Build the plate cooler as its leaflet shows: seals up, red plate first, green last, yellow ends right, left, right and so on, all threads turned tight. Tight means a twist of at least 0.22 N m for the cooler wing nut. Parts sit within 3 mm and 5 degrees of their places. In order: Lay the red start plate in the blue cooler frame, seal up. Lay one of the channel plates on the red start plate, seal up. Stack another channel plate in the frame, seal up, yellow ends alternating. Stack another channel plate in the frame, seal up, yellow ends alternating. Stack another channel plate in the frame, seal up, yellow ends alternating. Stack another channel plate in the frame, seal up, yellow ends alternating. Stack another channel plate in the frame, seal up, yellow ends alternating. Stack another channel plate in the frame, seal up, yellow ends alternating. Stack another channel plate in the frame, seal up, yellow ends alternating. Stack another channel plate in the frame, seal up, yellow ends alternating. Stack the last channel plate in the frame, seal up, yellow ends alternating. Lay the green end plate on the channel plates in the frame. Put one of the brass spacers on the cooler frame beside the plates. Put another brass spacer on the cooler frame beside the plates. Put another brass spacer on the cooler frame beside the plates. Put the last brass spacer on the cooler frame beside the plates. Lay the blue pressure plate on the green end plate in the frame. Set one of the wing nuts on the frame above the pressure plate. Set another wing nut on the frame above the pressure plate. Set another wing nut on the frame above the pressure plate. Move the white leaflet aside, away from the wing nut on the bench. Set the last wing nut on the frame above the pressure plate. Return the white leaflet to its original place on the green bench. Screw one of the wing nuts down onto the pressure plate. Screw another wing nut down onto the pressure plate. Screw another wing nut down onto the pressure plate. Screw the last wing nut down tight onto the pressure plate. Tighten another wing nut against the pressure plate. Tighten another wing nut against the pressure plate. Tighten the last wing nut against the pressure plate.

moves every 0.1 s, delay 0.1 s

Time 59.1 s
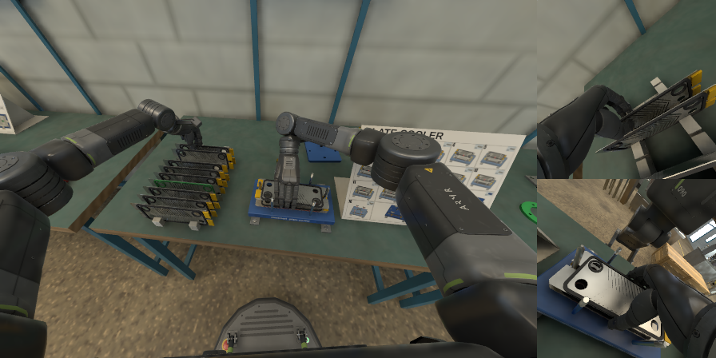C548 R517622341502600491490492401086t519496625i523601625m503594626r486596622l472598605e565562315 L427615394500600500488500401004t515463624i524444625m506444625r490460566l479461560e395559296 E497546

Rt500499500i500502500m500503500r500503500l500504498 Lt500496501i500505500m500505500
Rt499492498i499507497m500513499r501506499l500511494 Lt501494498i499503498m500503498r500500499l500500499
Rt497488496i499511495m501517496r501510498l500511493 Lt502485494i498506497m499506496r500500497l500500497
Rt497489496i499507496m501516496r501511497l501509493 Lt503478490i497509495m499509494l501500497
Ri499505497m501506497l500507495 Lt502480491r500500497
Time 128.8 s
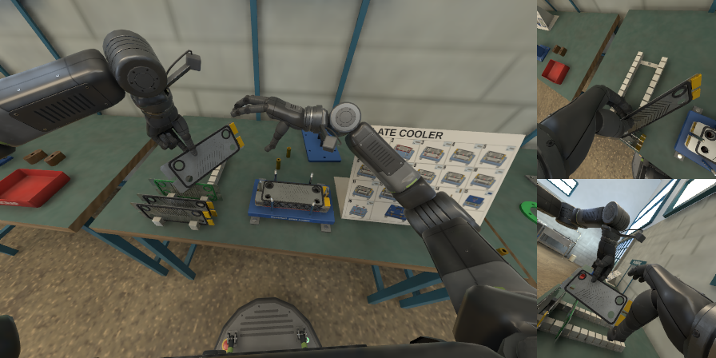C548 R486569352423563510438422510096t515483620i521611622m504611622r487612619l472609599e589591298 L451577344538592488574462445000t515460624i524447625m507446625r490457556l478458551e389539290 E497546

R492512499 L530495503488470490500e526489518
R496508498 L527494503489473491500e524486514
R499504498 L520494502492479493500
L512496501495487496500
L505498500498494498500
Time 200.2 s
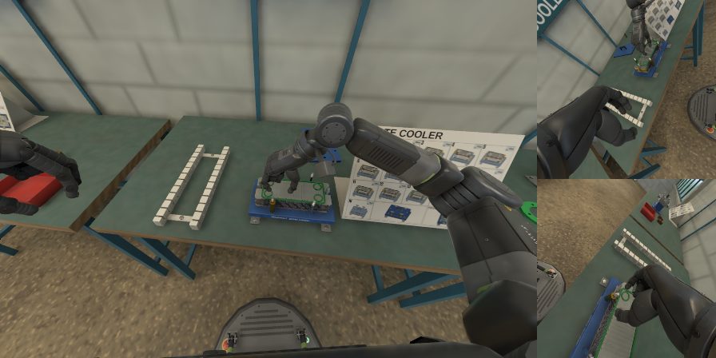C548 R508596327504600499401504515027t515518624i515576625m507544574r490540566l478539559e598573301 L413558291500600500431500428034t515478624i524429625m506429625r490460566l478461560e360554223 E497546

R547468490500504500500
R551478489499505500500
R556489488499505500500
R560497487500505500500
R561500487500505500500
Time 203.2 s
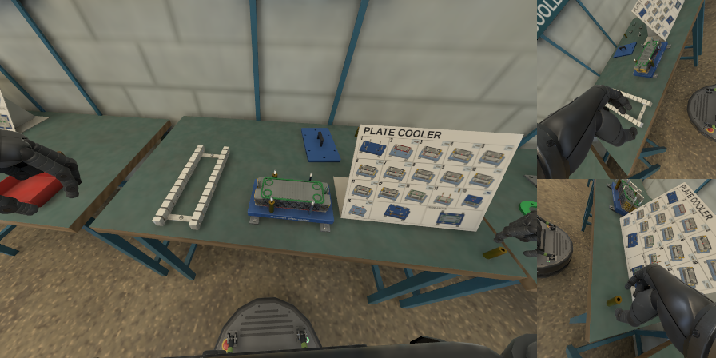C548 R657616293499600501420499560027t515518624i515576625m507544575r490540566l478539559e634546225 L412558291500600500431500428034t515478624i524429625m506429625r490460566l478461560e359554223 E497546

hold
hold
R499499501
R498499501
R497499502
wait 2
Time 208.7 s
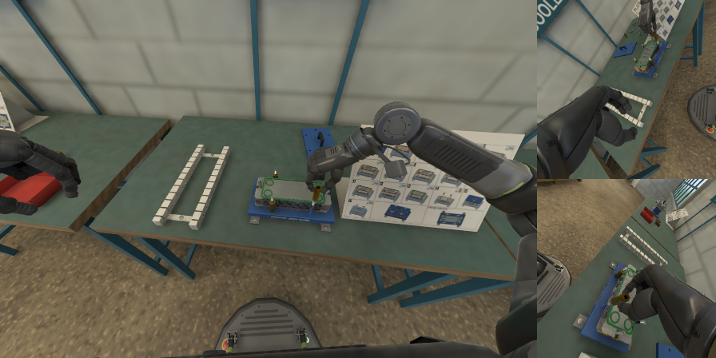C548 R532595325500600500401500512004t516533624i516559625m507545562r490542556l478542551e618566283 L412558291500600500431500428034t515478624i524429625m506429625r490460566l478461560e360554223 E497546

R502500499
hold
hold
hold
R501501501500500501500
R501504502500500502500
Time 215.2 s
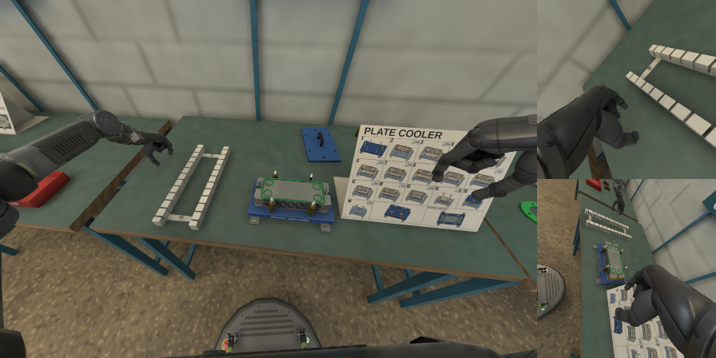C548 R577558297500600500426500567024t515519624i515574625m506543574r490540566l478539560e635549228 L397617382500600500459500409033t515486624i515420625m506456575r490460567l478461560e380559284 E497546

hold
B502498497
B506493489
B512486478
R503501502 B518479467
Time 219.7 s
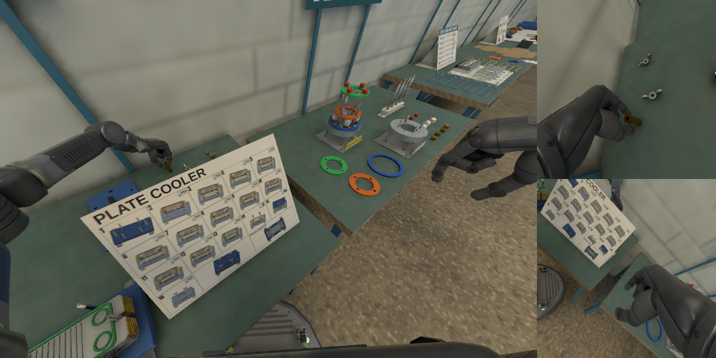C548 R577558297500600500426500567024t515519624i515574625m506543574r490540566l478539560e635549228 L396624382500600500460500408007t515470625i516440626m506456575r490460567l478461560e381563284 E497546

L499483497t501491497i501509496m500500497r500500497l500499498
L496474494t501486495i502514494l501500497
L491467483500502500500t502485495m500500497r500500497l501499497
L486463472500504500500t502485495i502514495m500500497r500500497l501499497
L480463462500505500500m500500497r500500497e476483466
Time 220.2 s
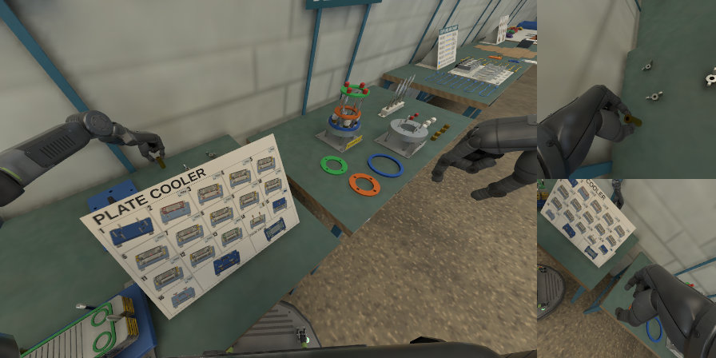C548 R577558297500600500426500567024t515519624i515574625m506543574r490540566l478539560e634549228 L394613377500600500458500409005t515468624i516442625m506456571r490460563l479460557e377559280 E497546

L477464457499505499500m500500497r500500497l500500498
L476463455499505499500m500500497r500500497l500500498
L477464454499506500500
L481468453500506500500m500500497r500499497l500499498
L485475450499507499500
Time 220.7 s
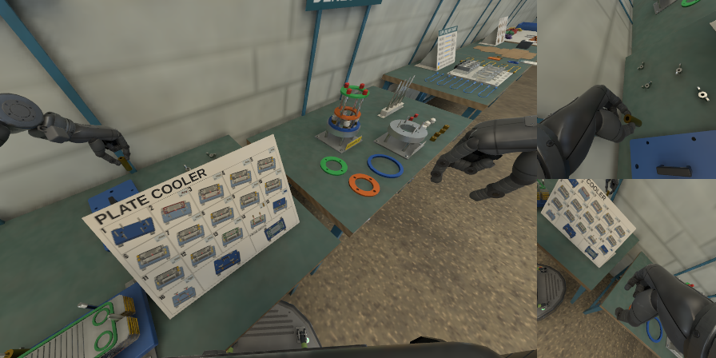C548 R577558297500600500426500567024t515519624i515574625m506543574r490540566l478539560e635549228 L382594354500600500450500413004t515468624i516442625m506456567r490460559l479460553e365553260 E497546

L492483446499507499500t502486496m500500497l500499498
L498492442499508500500m500500497r499499499
L503498439499508500500
L504499438499508500500
L504499439499508499500m500499499r500499499e502506445
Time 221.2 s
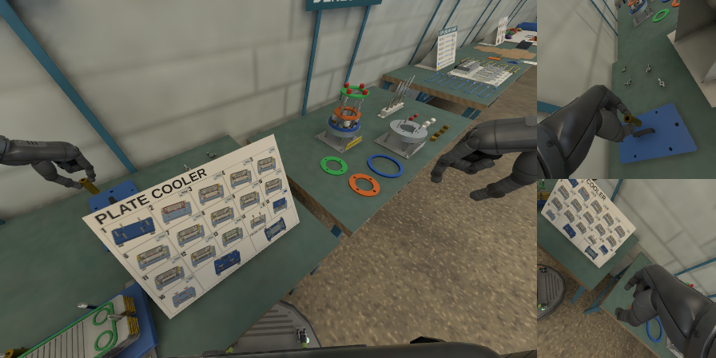C548 R577558297500600500426500567024t515519624i515574625m506543574r490540566l478539560e635549228 L379588324499600501439500421005t515468624i516442625m506456563r490458557l478459551e360553234 E497546

L505500438499509499500e506508446
L509501440499509499500e510510447
L515500442499508499500
L524503445499507500500
L531503447499507500500
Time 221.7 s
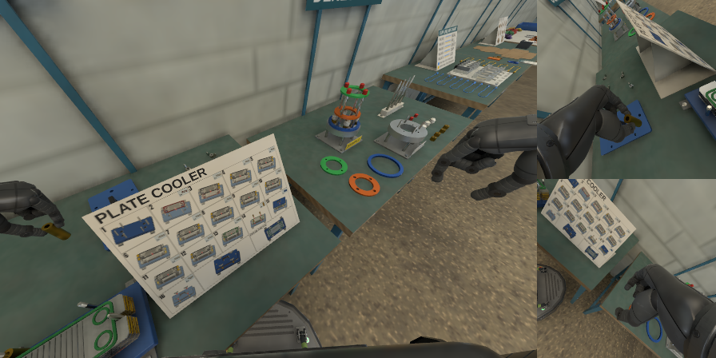C548 R577558297500600500426500567024t515519624i515574625m506543574r490540566l478539560e635549229 L384588292500600501428500430005t515468624i516442625m506455563r490458556l478459551e364556205 E497546

L534503449499507499500e523511457
L534504452499507499500
L530509459499506499500
L523512469499505499500
L512512483
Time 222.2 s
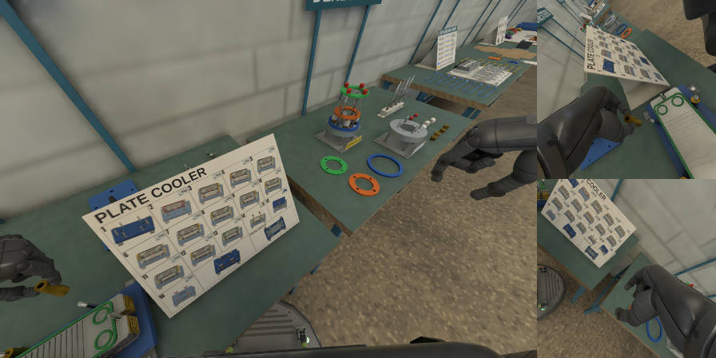C548 R577558297500600500426500567024t515519624i515574625m506543574r490540566l478539560e635549230 L400592267500600501421500439005t515468624i516442625m506455563r490458556l478459551e376561182 E497546

L505510494
L501506500
hold
hold
hold
hold
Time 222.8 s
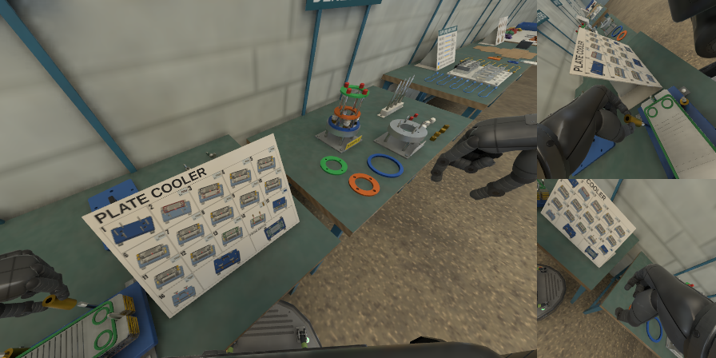C548 R577558297500600500426500567024t515519624i515574625m506543574r490540566l478539560e635549229 L402596264500600500420500440005t515468624i516442625m506455563r490458556l478459551e380562177 E497546

Lt503485496r500499500
L499500502
L498500503
hold
hold
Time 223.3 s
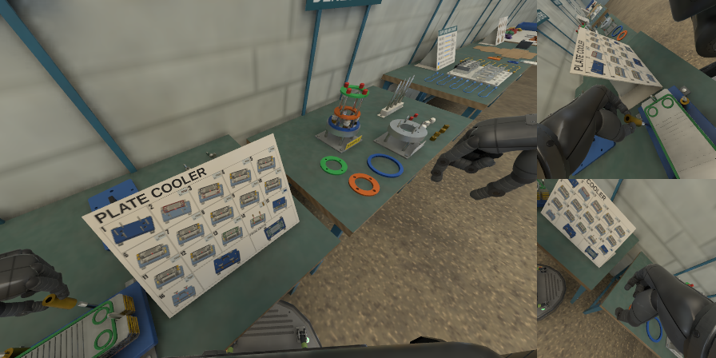C548 R577558297500600500426500567024t515519624i515574625m506543574r490540566l478539560e635549229 L402596264500600500420500440005t516468624i516442625m506455563r490457556l478459551e380562178 E497546

hold
L501501502
L502504503499500499500
L502506503
L501508502
L501512501
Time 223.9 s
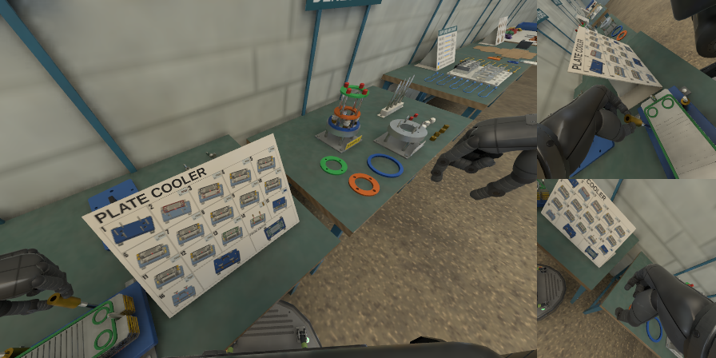C548 R577558297500600500426500567024t515519624i515574625m506543574r490540566l478539560e635549229 L402597265501600499420500440005t516468624i516442625m506455563r490457556l478459551e379561178 E497546

L500516501
L500522501e503504498
L499527501e503505498
L500529501e503504497
L500527501e502503498
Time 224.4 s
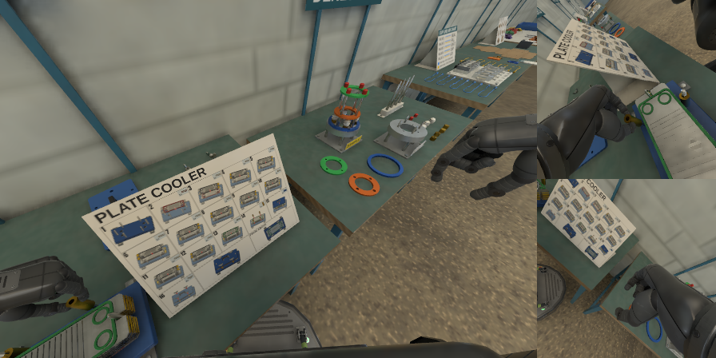C548 R577558297500600500426500567024t515519624i515574625m506543574r490540566l478539560e635549229 L403608265501600499420500440005t516468624i516442625m506455563r490457556l478459551e380562177 E497546

L500519501
L500510501
L500504501
hold
hold
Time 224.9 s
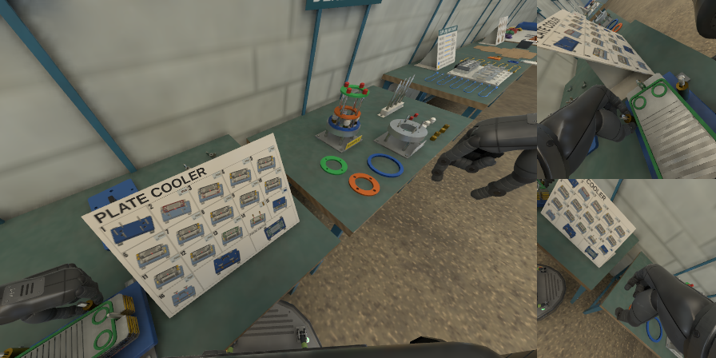C548 R577557297500600500426500567024t515519624i515574625m506543574r490540566l478539560e635549230 L403617265501600499420501440005t516468624i516442625m506455563r490457556l478459551e380563177 E497546

Lt502489497i502511497
Lt501496499i501504499
Lt500501500i500499500
Lt500501500
Lt500502500i499498500
Lt500502500i499498500
Lt500505500i499493500m500500502r500501501l500501501
Lt500510500i500488500r500502504l500501504
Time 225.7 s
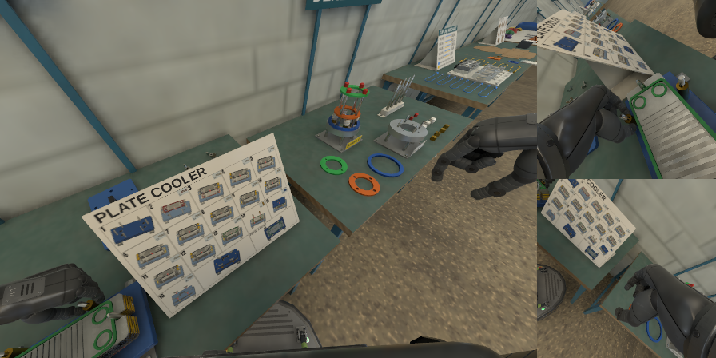C548 R577557297500600500426500567024t515519624i515574625m506543574r490540566l478539560e635549230 L403617265501600499420501440010t516471625i515439626m506455563r490457556l478459551e380563177 E497546

Li500488500m500501507l500501503
Lm500503506r500503504l501501506
Lm500501508r500501505
Lm500500505l501501504
Lm500499504r500499503l500500502
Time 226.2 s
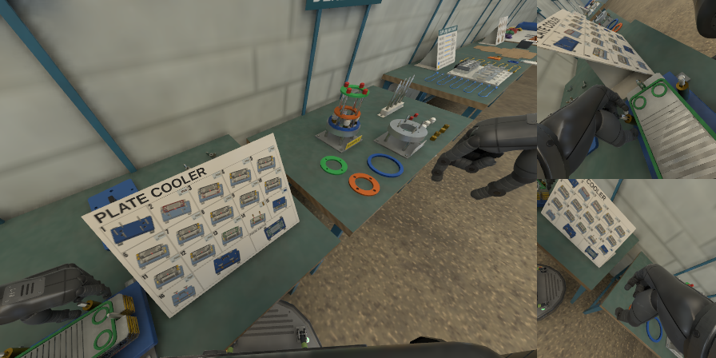C548 R577557297500600500426500567024t515519624i515574625m506543574r490540566l478539560e635549230 L403617265501600499420501440025t515481625i515426626m506457571r490460563l479461558e380563177 E497546

Lr500500502
L500499501r500500502
L500495501
L500489501
L500478501500501499500
L500468501
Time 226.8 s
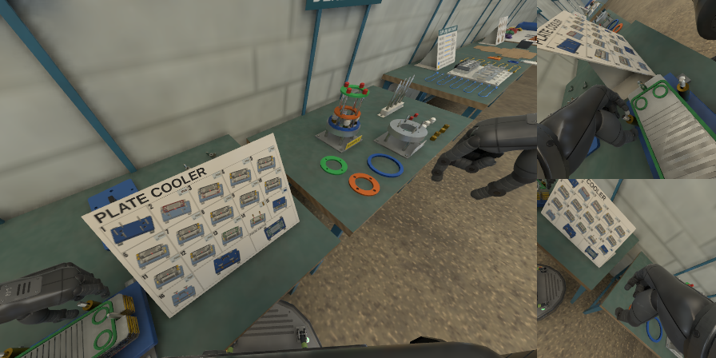C548 R577557297500600500426500567024t515519624i515574625m506543574r490540566l478539560e635549230 L403615265501600499420501440025t515481625i515425626m506456574r490460566l478461559e380563177 E497546

L500461501500500500500e500499501
Re499496496 L500458501e498501503
L500466501
L500477501
L500487501
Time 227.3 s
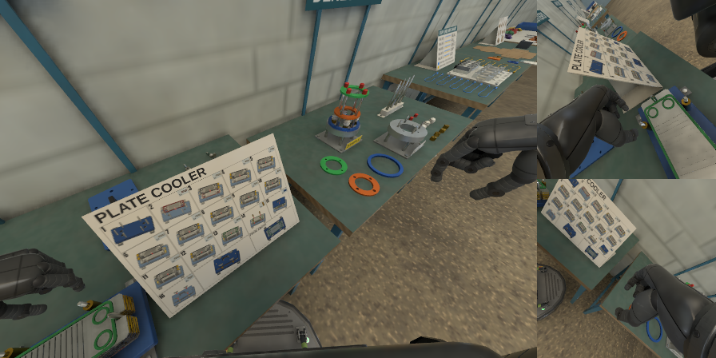C548 R577558297500600500426500567024t515519624i515574625m506543574r490540566l478539560e634548229 L403596265501600500420501440025t515481625i515425626m506456574r490460566l478461559e379562178 E497546

hold
hold
hold
Lt499501500i500499500m500500501
Lt499507501i501491501m499499509
Lt499518501i501480501m498486535
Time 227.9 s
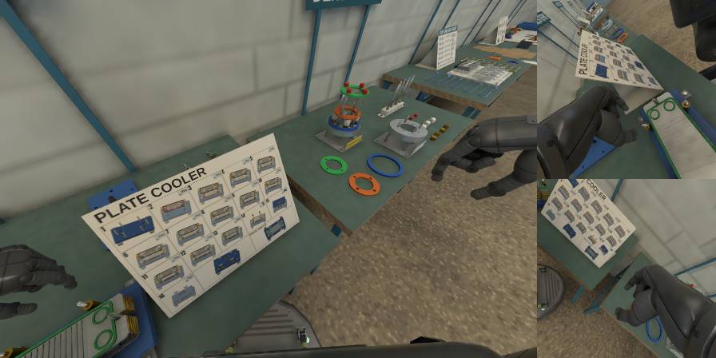C548 R577557297500600500426500567024t515519624i515574625m506543574r490540566l478539560e634548229 L403592264502600500420501440026t515481625i515425626m506456575r490460566l478461559e378561179 E497546

Lt500525499i504476499m499464547
Lt501524497i505481498m499442539
Li507487497m501456517
Lm502474502
Lt500503500i503497499m502488499
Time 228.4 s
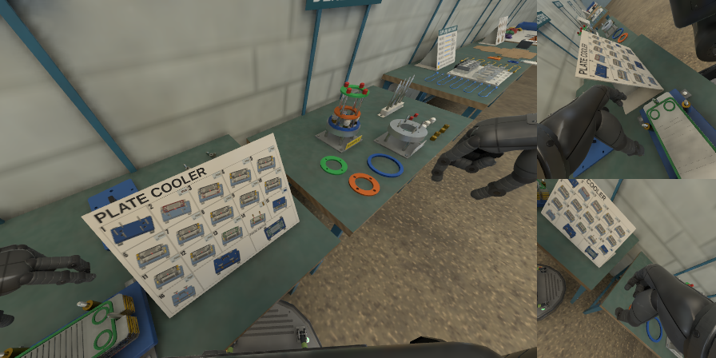C548 R577557297500600500426500567024t515519624i515574625m506543574r490540566l478539560e634548229 L403593264502600500420501440096t515511623i522396625m505403626r490460566l478461559e378561179 E497546

Lm501492500
hold
hold
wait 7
L495498509t500494501i500505501m500502500
L489496518500501499500t500488501i500511501m500507500
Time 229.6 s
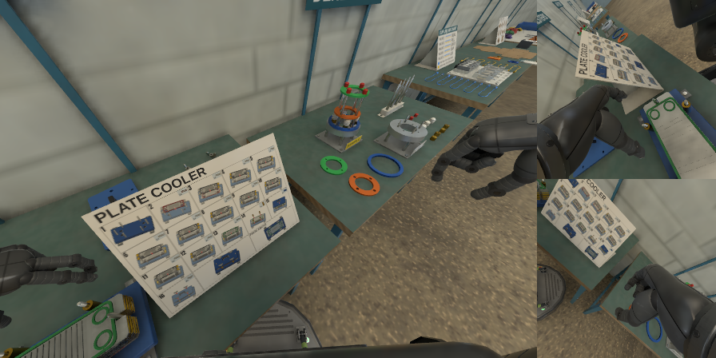C548 R577557297500600500426500567024t515519624i515574625m506543574r490540566l478539560e634548229 L403592264502600500420501440096t515512623i524394624m507393625r490460566l478461559e378561179 E497546

L481493531t500484501i500515501m500512500
L475491542501501498500t500486500i500513500m500512500
L471489549502502498500t500487500i500512500m500512500
L470488550502502498500t500486500i500512500m500512500e477496548
Re501504501 L470488550502501499500t500493500i500512500m500512500
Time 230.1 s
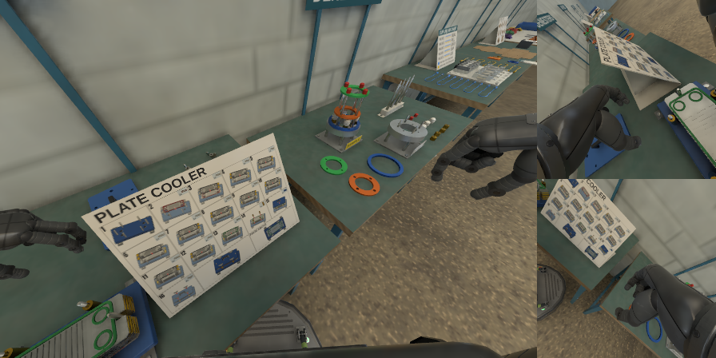C548 R577557297500600500426500567024t515519624i515574625m506543574r490540566l478539560e635548229 L392589282505600501418504442068t515493624i524413625m507408625r490460566l479461559e367558196 E497546

L471488551502501499500t500495500i500505500m500512500
L476490552502502499500t500497500i500504500m500505500
L484492552502502498500i500502500m500505500
L497494554503502498500t500501500i500501500m500501500
L509496555503502498500t500497500i500502500m500503500r500500499
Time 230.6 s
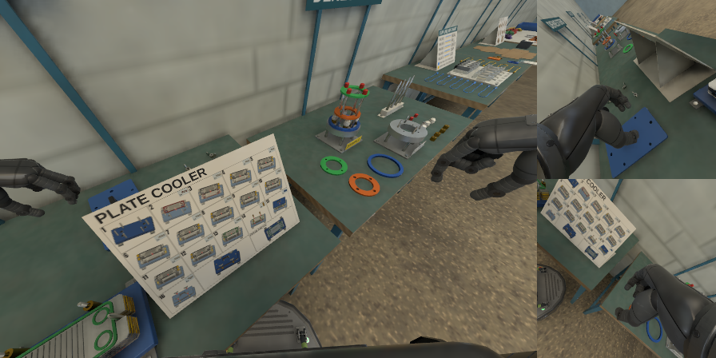C548 R577558297500600500426500567024t515519624i515574625m506543574r490540566l478539560e635549229 L379583312510599503417510445045t515483624i524424625m506422625r490460566l479461559e360553228 E497546

L517498556503503498500t500499500i500501500r500499500
L520499556503503497500t500496500i500502500
L521500556503503497500t500491499i500504499m500505499r500500498l500500498
L521501555503502497500t500499500i500499500m500501500r500501500l501500500e512494551
Re500499499 L525503551503502497500m500499500
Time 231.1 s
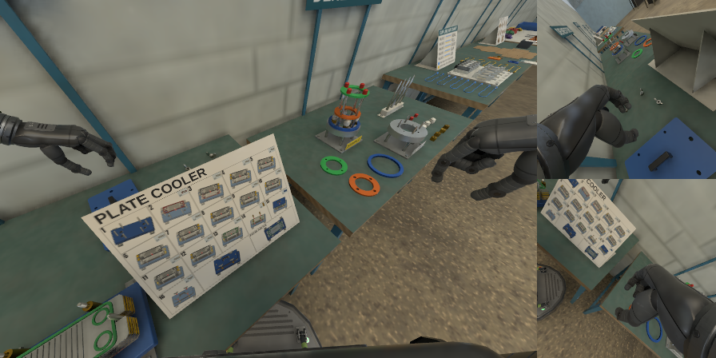C548 R577558297500600500426500567024t515519624i515574625m506543574r490540566l478539560e635549229 L388583338515599507415516450039t515480624i524426625m506425625r490459566l478461559e362551251 E497546

L529506545503502498500r500500501l500500501
L537515534502502498500i500499500
L544521524502502498500t500501500
L548524519502501498500
L549525517502501498500
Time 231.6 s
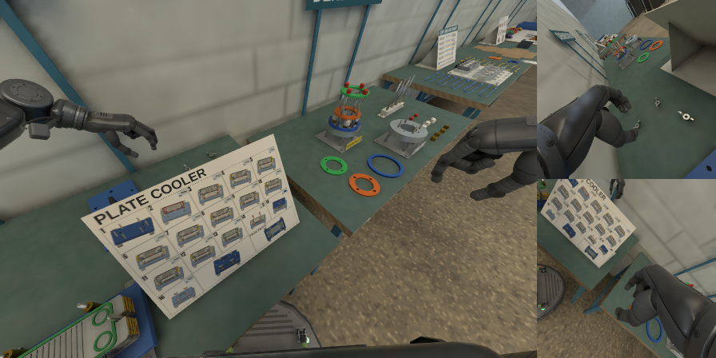C548 R577558297500600500426500567024t515519624i515574625m506543574r490540566l478539560e635549228 L406589359520598509414522454042t515481624i524424625m506424625r490460566l478461559e370552271 E497546

L550526516502501498500
L550526516502502498500e515510522
L549525516501502498500e518509524
L544523515501501498500e518511521
L533518511e515510517
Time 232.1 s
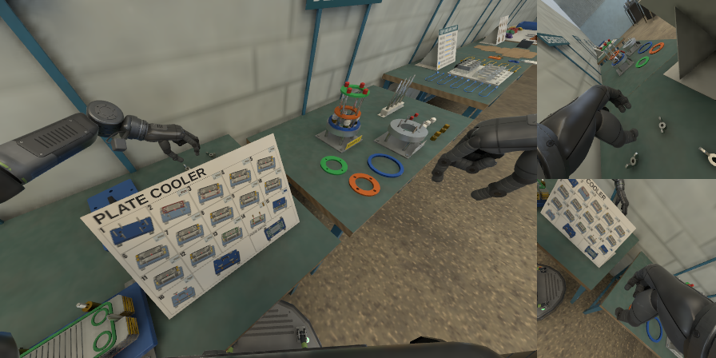C548 R577558297500600500426500567024t515519624i515574625m506543574r490540566l478539560e635549229 L432603368523597511413526457042t515481624i524424625m506424625r490460566l478461559e378557282 E497546

L521511507501500499500e510506511
L510505503
hold
hold
hold
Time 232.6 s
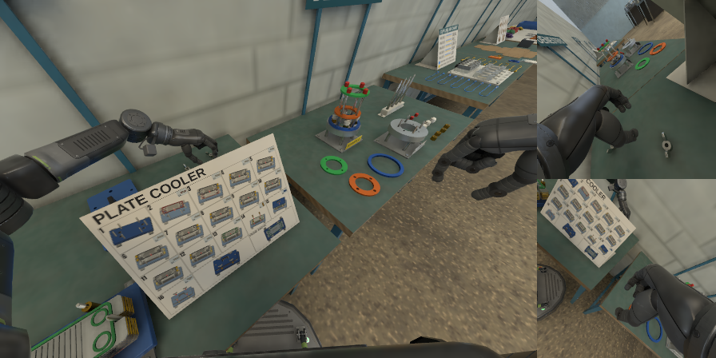C548 R577558297500600500426500567024t515519624i515574625m506543574r490540566l478539560e634549228 L443608372525596511413527458042t515481624i524424625m506424625r490460566l478461559e383560287 E497546

hold
hold
L499499499
L499499498
hold
hold
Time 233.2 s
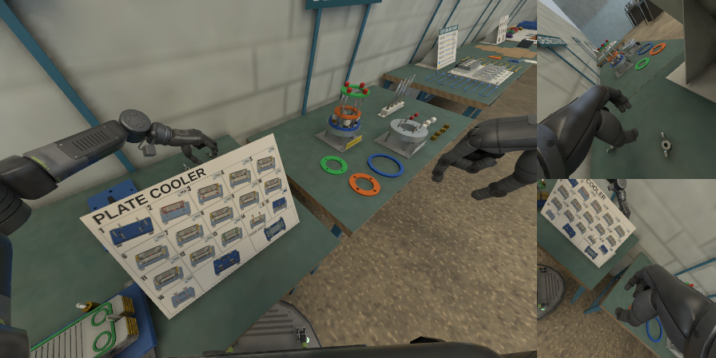C548 R577558297500600500426500567024t515519624i515574625m506543574r490540566l478539560e634549228 L443608371525596511413527458042t515481624i524424625m506424625r490460566l478461559e382560287 E497546

hold
B499504504
B496514517
B491527535
L494499498501500499500 B487539551
B484547560
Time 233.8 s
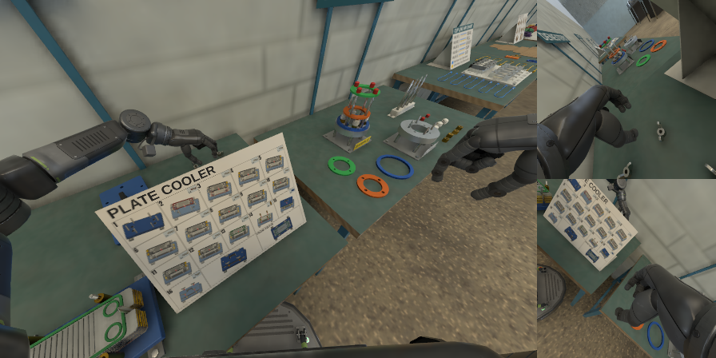C548 R576558297499600500426499567024t515519624i515574625m506543574r490540566l478539560e632549228 L442608371524596511413526458042t515481624i524424625m506424625r490460566l478461559e379560286 E497546

L496499498 B483550563
B484547559
B487539550
B491526535
B496512517
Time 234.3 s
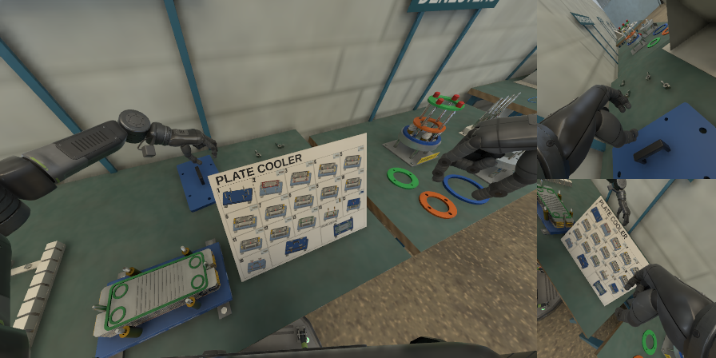C548 R578557297500600500426500567024t515519624i515574625m506543574r490540566l478539560e637549229 L444608371526596512414528458042t515481624i524424625m506424625r490460566l478461559e384560287 E497546

hold
hold
hold
hold
hold
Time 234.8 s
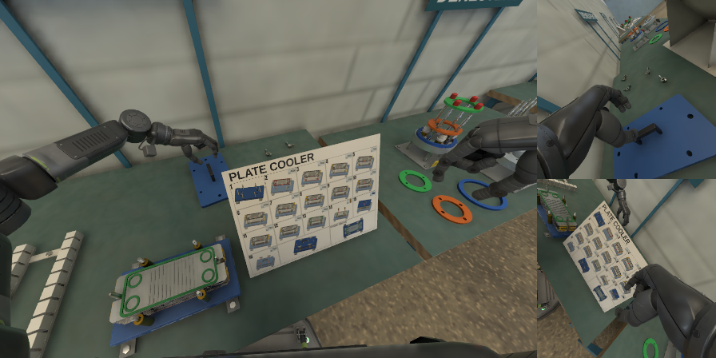C548 R577558297499600500426500567024t515519624i515574625m506543574r490540566l478539560e634549228 L443608371525596512413528458042t515481624i524424625m506424625r490460566l478461559e381560286 E497546

hold
hold
hold
L500507501t500499500i500501500m500501500
L500515501i500500501
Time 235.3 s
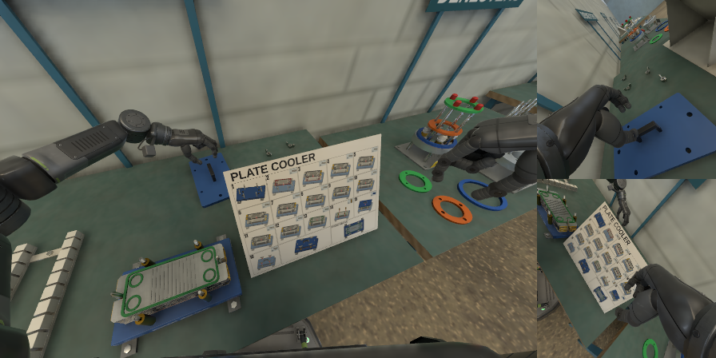C548 R577558297500600500426500567024t515519624i515574625m506543574r490540566l478539560e634549229 L443608371525596512413528458042t515481624i524424625m506424625r490460566l478461559e382560287 E497546

L499523501t500494500i500502500m500503500r500500499
L499528502500499500500t500498500m500502500r500500501
L500527501t500498500i500503500r500500501
L499522500t500494499i500505499m500504499r500500499l501500499
L499517499t500499500i500501500m500501500r499500500l501500500
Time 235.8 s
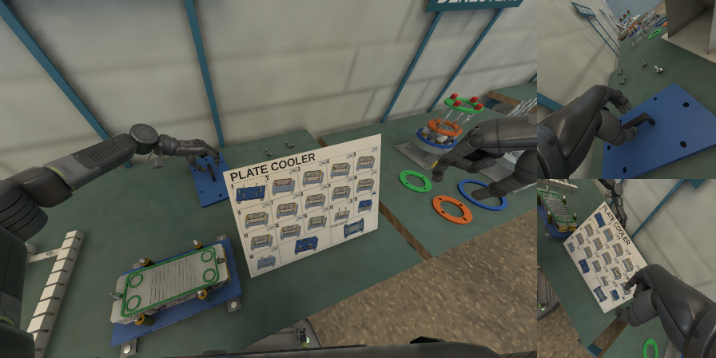C548 R577558297500600500426500567024t515519624i515574625m506543574r490540566l478539560e634549228 L443620372525596512414528458036t515478624i524426625m506427625r490460566l478461559e384567287 E497546

L500512499t500494499i500502499m500503499r500500499l500500499e502503501
L500507500t500503501i500499501m500500501r500500501l500500501
hold
Lm500499501
hold
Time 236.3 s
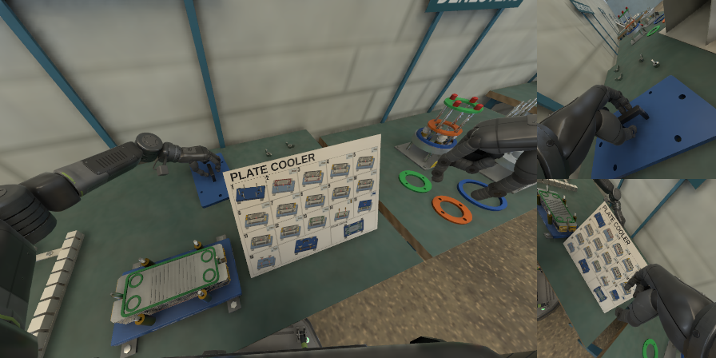C548 R577558297500600500426500567024t515519624i515574625m506543574r490540566l478539560e634549228 L443626372525596512414528458032t515476624i524428626m506429625r490460566l479461559e385569288 E497546

Lt500496500i500505500m500503500
Lt500494500i500507500m500506500
Lt500494500i500507500
Lt500495500i500507500m500506500
Lt500495500i500507500m500506500
Lt500495500i500507500m500506500
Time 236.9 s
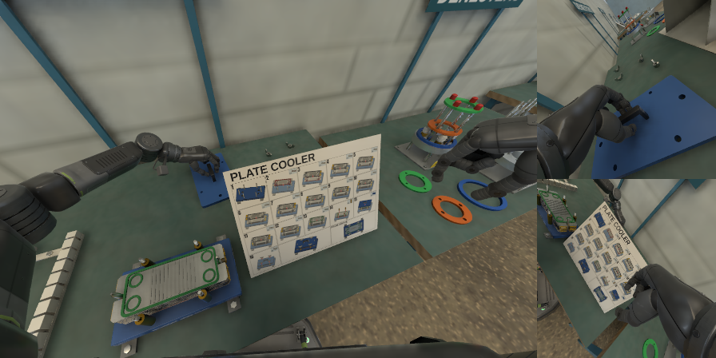C548 R577558297500600500426500567024t515519624i515574625m506543574r490540566l478539560e634549228 L443626372525596512414528458021t515471625i524436626m506435626r490460566l479461560e385569288 E497546

Lt500495500i500507500m500506500
Lt499495500i500507500m500506500
Lt499495499i500507499m500506499
Lt500496500i500503499m500506500
Lt500495499i499506498m500502499
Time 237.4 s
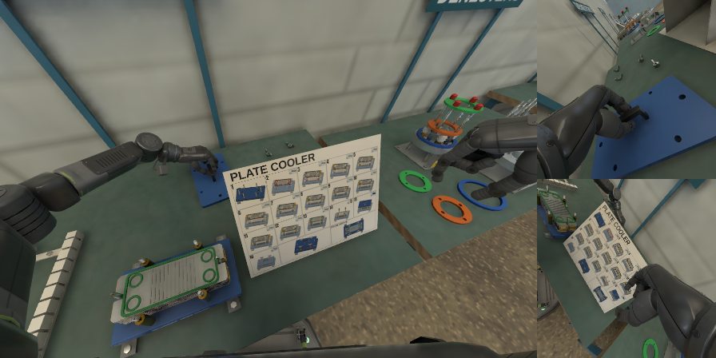C548 R577558297500600500426500567024t515519624i515574625m506543574r490540566l478539560e634549228 L443626372525596512414528457006t515465625i525444627m507444626r490460566l479461560e385569288 E497546

Lt501486495i497510496m499505497r500500498l500500498
L499499499t502478491i496514495m499508495r500500497
Lt503476490i496515494m499510495l501500497
Lt503478491r500500497
Li497515494r500500497l501499498
